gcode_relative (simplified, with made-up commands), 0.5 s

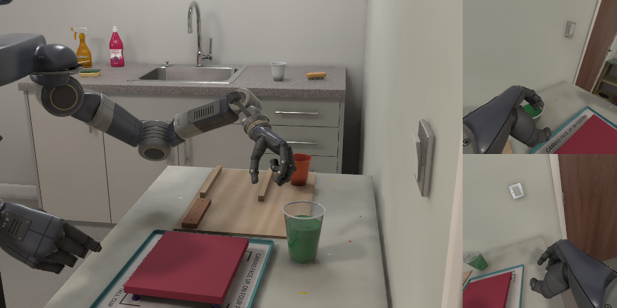R 447 -303 244, 28 74 -62, 94 -35 0, 18, tips 15 24 124, 15 70 125, 7 44 74, -10 40 66, -22 39 59. L 618 190 185, -3 -67 -74, -97 21 -15, 44, tips 15 -17 124, 24 -76 125, 6 -76 125, -10 -40 66, -21 -39 59. Base. Camera 903 -991 646, -28 91 -31, 96 29 -2

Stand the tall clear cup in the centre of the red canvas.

T2 G91 G1 X26.0 Y67.4 Z-38.2 A-16.6 B7.4 C23.4 S44.5
